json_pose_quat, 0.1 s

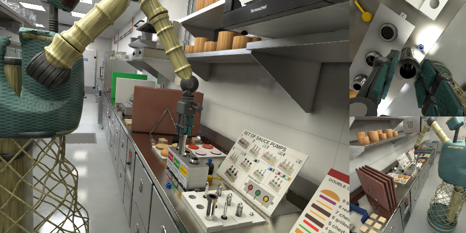R 679 -328 271, 0 0 -100, -94 -33 0, 38. Base. Camera 294 -1322 544, 31 93 -19, 95 -29 11
{"arm": {"position": [0.679, -0.328, 0.271], "rotation": [0.001, -0.816, 0.578, 0.000], "gripper": 0.038}, "base": [0.000, 0.000, 0.000]}

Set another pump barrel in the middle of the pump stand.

{"arm": {"position": [0.689, -0.315, 0.279], "gripper": 0.028}}
